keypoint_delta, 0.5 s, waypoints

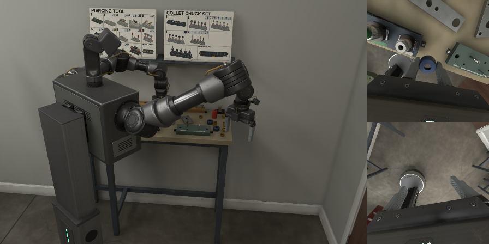R 249 715 1269, 0 100 0, 73 0 -68, 110. L -119 913 1841, 0 100 0, 100 0 6, 40. Base. Camera 1032, 1 46 89, 100 -1 0

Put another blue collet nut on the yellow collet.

R499500500500500500500499500 L411477515447500513551499484 B500500500
